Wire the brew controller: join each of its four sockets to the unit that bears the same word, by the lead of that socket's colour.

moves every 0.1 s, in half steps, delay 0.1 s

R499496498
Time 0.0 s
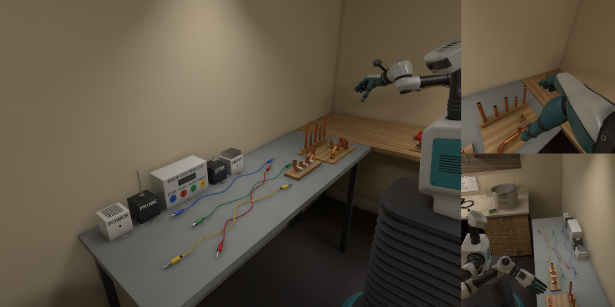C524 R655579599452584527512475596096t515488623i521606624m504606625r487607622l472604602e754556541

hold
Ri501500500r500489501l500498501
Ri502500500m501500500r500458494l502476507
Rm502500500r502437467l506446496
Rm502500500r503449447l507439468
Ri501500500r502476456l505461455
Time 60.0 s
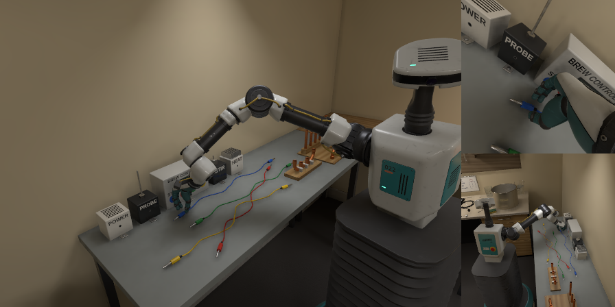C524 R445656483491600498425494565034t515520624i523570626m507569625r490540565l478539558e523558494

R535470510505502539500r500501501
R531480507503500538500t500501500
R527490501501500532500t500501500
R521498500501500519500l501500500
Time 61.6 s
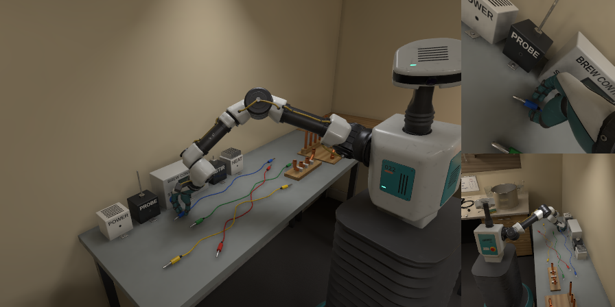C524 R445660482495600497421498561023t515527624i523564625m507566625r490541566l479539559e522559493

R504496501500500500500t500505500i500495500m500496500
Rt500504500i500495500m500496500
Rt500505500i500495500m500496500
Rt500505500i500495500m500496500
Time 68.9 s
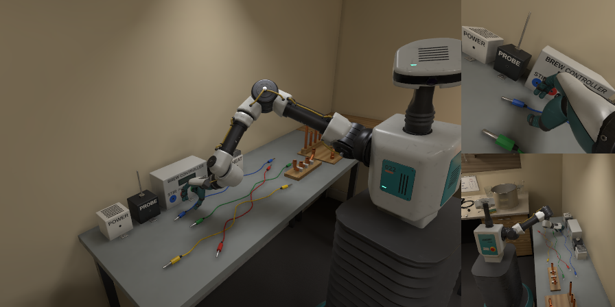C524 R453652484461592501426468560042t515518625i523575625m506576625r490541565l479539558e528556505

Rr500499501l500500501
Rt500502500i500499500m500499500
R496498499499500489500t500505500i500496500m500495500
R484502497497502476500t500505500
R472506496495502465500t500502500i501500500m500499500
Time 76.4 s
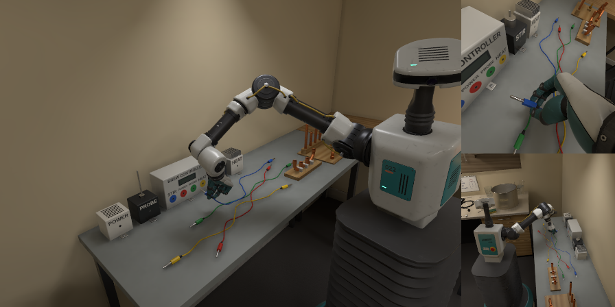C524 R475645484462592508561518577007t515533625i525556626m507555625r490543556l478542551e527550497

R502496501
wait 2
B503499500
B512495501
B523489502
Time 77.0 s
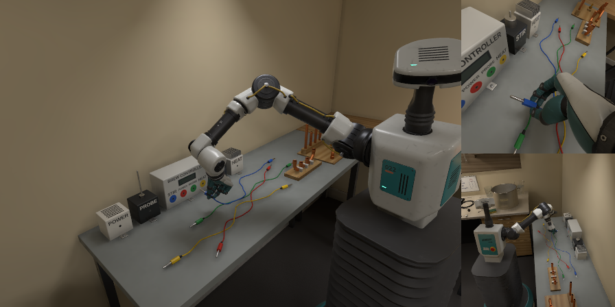C524 R475645484462592508561519577007t515533625i525556626m507555625r490543556l478542551e527550497

B532485504
B534485504
B529487503
B518491502
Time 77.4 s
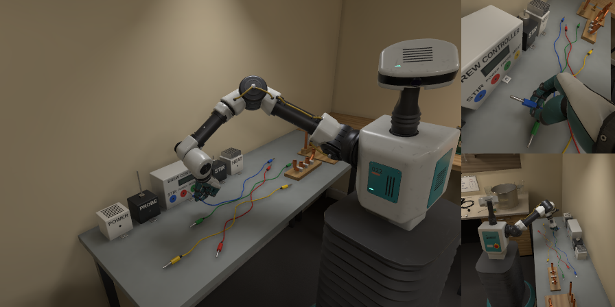C524 R461646481462592507560518578007t515533625i525556626m507555625r490543556l478542551e514551494

hold
hold
hold
hold
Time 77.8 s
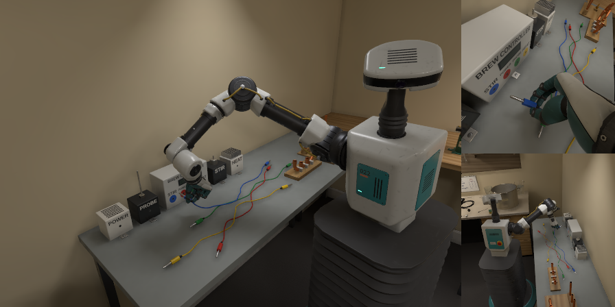C524 R456645479462592507560519578007t515533625i525556626m507555625r490543556l478542551e509550494

hold
hold
hold
hold
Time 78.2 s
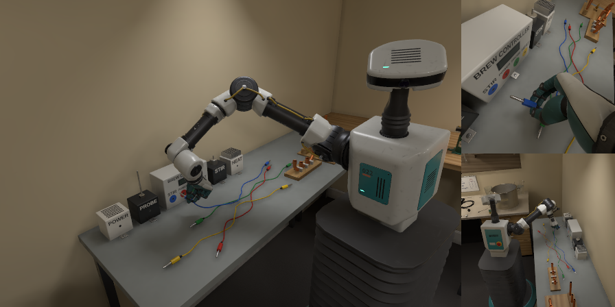C524 R456645479462592507560518578007t515533625i525556626m507555625r490543556l478542551e509551492

R496504505487506496500
R487518511474512490500
R475530522461520483500
R467534526456522479500
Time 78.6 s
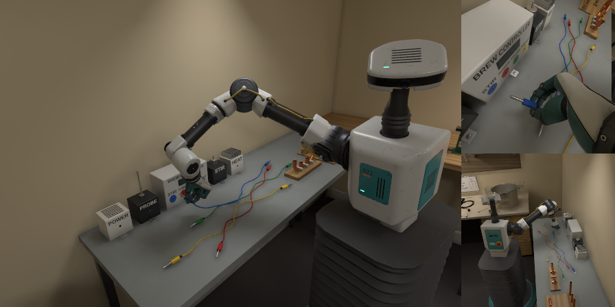C524 R455647480465594501564523574007t515533625i525556626m507555625r490543556l478542551e509553496

R467528528465518484500
R472514525478510491500
R479502521
R485498516498502499500
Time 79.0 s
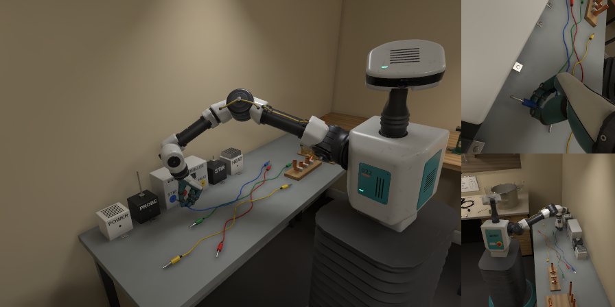C524 R448653484476595481575531558007t515533625i525556626m507555625r490543556l478542551e507563500

R488496513
R488496513
R490496512
R495496509
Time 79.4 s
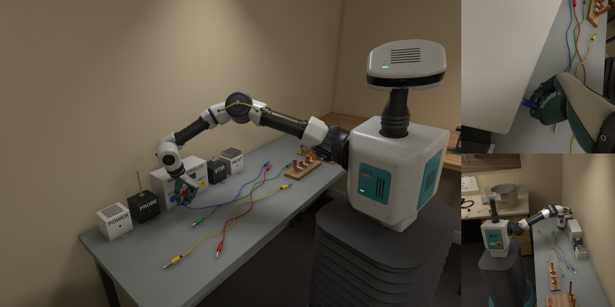C524 R445654487476595480576531557007t515533625i525556626m507555625r490543556l478542551e506564499

hold
R502496501
hold
hold
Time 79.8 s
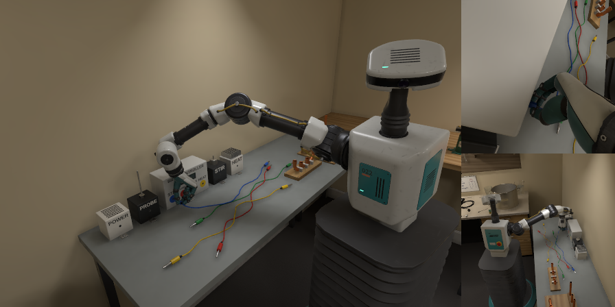C524 R444654489476595480576531558007t515533625i525556626m507555625r490543556l478542551e505565499

hold
R495496509t503525490i496487495m499489494
R487496517498500499500t503527490i496486495m499488494
R481496522t503527489i496486494
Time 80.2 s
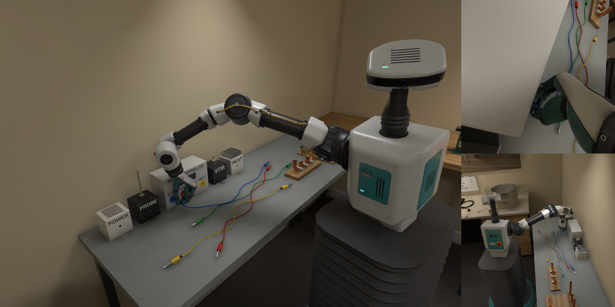C524 R443654490476595480576531557007t514533624i524556626m507555625r490543556l478542551e505565498

R479494521t504527489i497485494
R479496521t504528489m497487494
R477496522
R479496521
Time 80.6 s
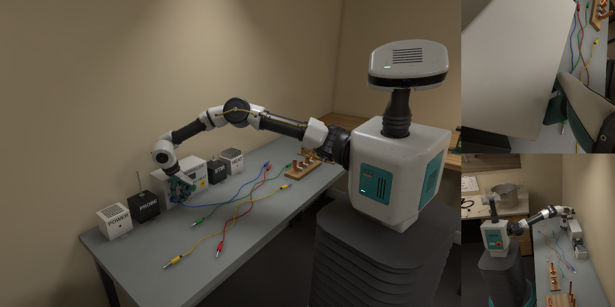C524 R440654492477595479576531557006t512534624i524555626m506555626r490543556l478542551e503568496

R482496518
R487494515
R488496513
R496496505
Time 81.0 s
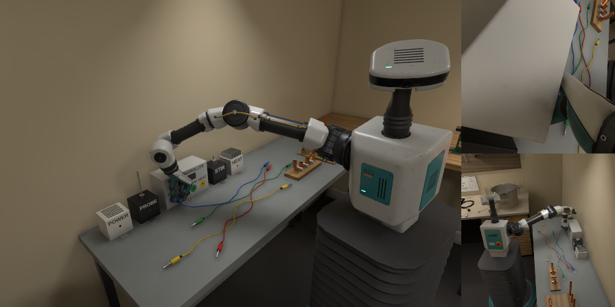C524 R438654494477595479576531557006t509534624i524555626m504555626r490543556l478542551e502570495

R505496497
R508496494
R513496491
hold
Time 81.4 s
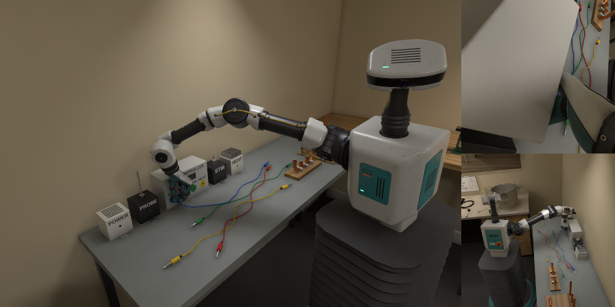C524 R439654493476595480576531557006t511534624i525555626m505555626r490543556l478542551e503568496

R510494495
hold
hold
hold
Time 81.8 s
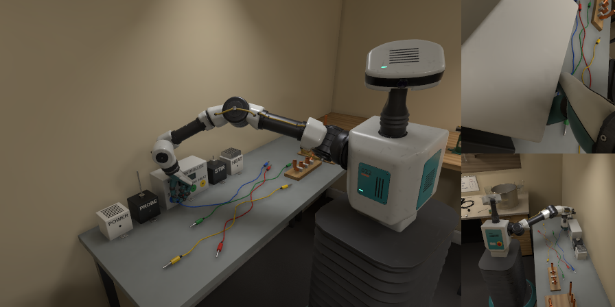C524 R439654493476595480576531557006t512534624i525555626m505555626r490543556l478542551e504567497

Rt505524491i496488495m500489494r500500501l500500501
R509494496t504508497i499501499m501503498r500499502l500500503
R511492497t503489500i500516500m501518500r500499505l501498506
R511488497500498500500t502482500i501517500m501522500r500498505l501498505
R515472498506492502500t501480500i499520499m501520500
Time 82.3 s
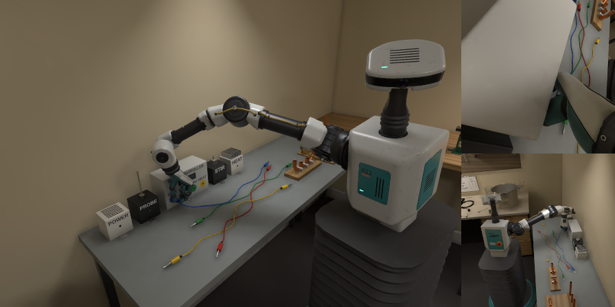C524 R440653492476595480576531558019t515530624i524563626m506564625r490542559l478541555e504567497

R518456497512484508500t500489500i499511499m500509499r500500502l500500502
R520452489523468513500r500500502l500500502
R518456480530452517500i500501500r500500502
R516464473535442516500t500501500r500500502
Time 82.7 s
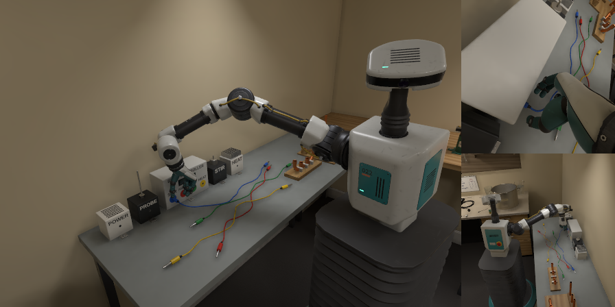C524 R442646491473595486563528572048t515515624i524578625m506578625r490541563l478540558e508561501

R514474473533440514500r500500502l501500501
R513482470530440511500
R513486468529438508500r500499501l500499501
R514488467529436508500r500499501
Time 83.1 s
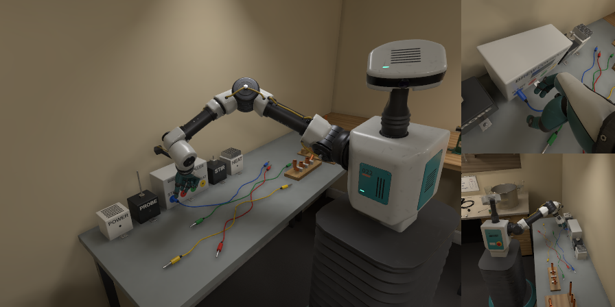C524 R445641486468594495524513596047t515516624i524578625m506578625r490541565l479540559e511553500

R512492464527436506500
R513494462527436506500
R513498462527436506500l501500500
R512500460526436505500
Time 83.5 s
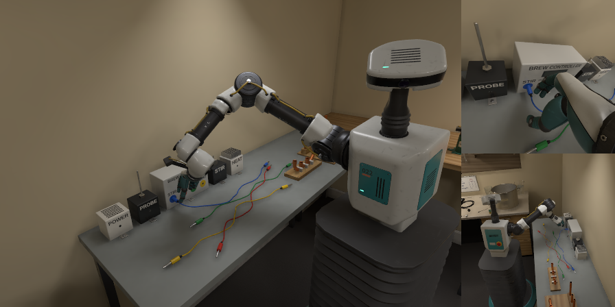C524 R447641479465594498478494597047t515516624i524578625m506578625r490540566l478539560e512548497

R510504457526436503500
R509508453524436503500
R510514451524436505500
R508512459518450503500
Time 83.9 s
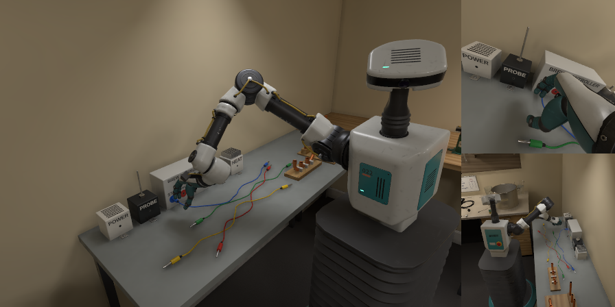C524 R448642470463593499438477575047t515516624i524578625m506578625r490540566l479539560e513545494

R506510471510470503500
R503504484504486501500
hold
hold
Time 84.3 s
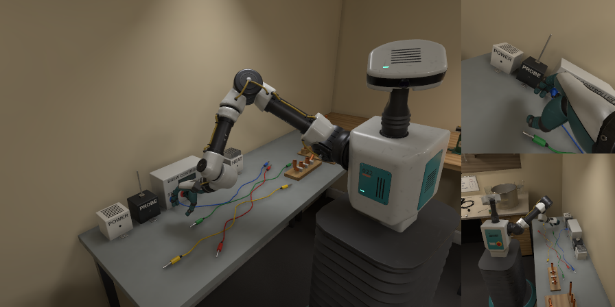C524 R449645464463593498425471559047t515516624i524578625m506578625r490540566l479539560e511544490

hold
B500501499
B498509492
B494523478
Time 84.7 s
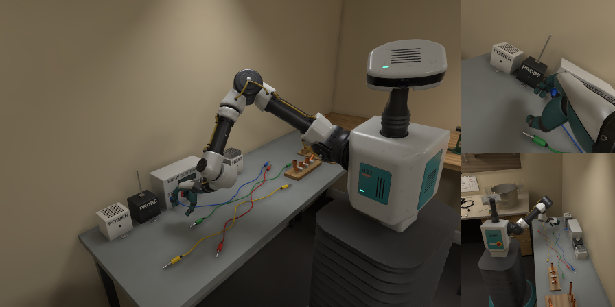C524 R449645465463593498425471560047t515516624i524578625m506578625r490540566l479539560e512544490

B491538465
B489546458
B490544460
B492535468
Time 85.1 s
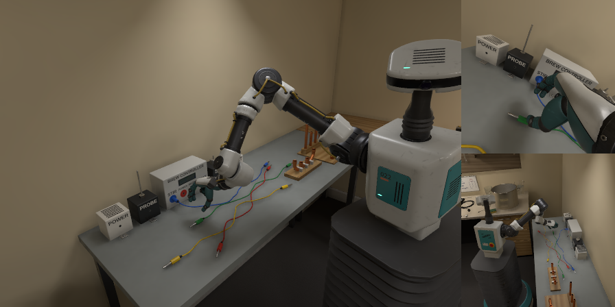C524 R466644470462593502432471567047t515516624i524578625m506578625r490540566l479539560e528544489

B495519482
hold
hold
hold
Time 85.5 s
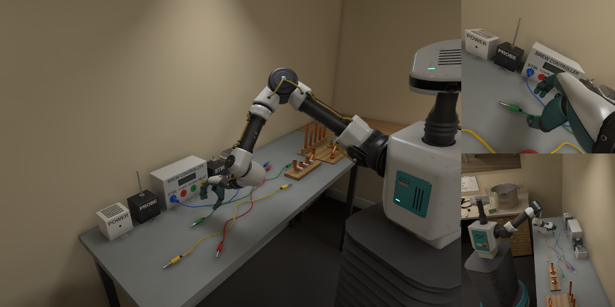C524 R473645473463593503435471570047t515516624i524578625m506578625r490540566l479539560e539545489

hold
hold
hold
hold
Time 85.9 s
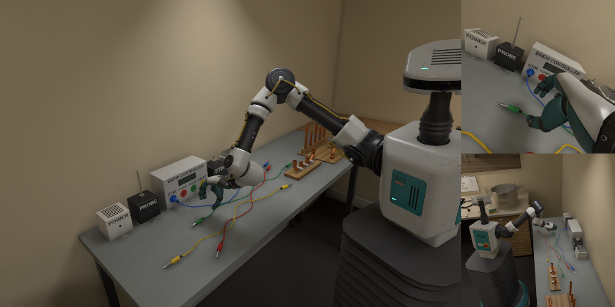C524 R472645473463593503435471570047t515516624i524578625m506578625r490540566l479539560e538544489

hold
hold
hold
R485518496497502482500t500505500i500495500m500496500
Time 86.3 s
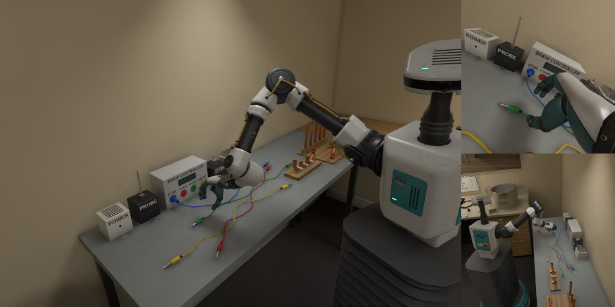C524 R472645473463593503435471570047t515516624i524578625m506578625r490540566l479539560e538545489

R466540494493504467500
R455560491491504458500m500496500
R460568493493504460500t500504500i500496500m500496500
R474556495494502471500i500496500m500496500
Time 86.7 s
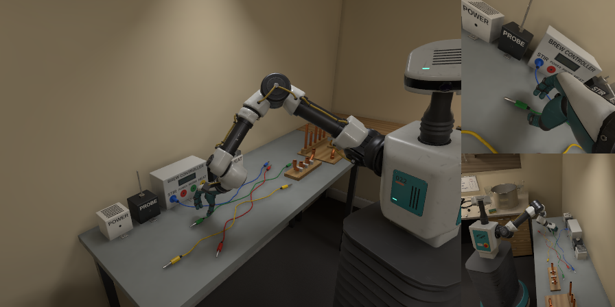C524 R466655472485599500432490573038t515520624i524573625m506574625r490540566l479539560e534547483

R490536497496500486500t500504500i500496500m500496500
R502514499497500495500t500504500i500496500m500496500
R504502499t500504500i500496500m500496500
Rt500504500i500496500m500496500
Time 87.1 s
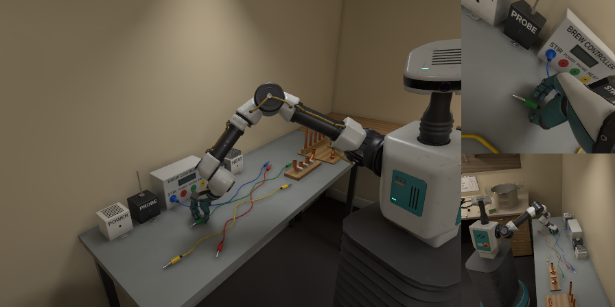C524 R464662471495600497432499573029t515525624i524568625m506569625r490540566l479539560e529553478

Rt499504500i500496500m500496500
Rt500505500i500496500m500496500
Rt500505500i500496501m500496501
Rt500506499i500496500m500496500
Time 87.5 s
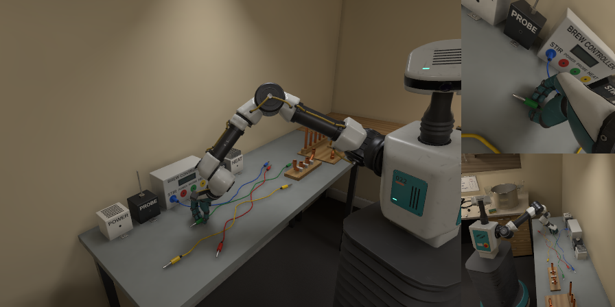C524 R464662471495600497432499573022t515527625i524563625m506564625r490540566l479539560e529553478

Rt500506500i500495500m500496500
Rt500505500i500494500m500495500
Rt500505500i500495500
Ri500499499m500495500
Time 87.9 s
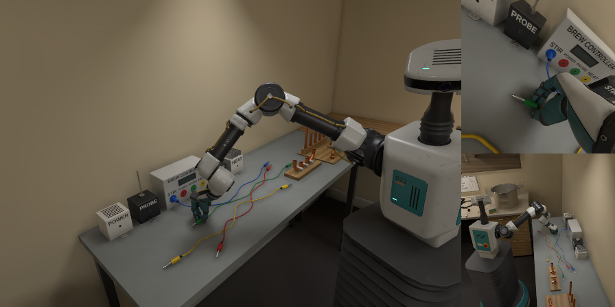C524 R464662471495600497432499573012t515531625i524558626m506559625r490540566l479539560e529553478

R504500501502500501500t500501499m500495500
Rm500495500
Rt500507498i499497499m500500499
R504500499t500514497i499494499m500498498r500500498l500501498
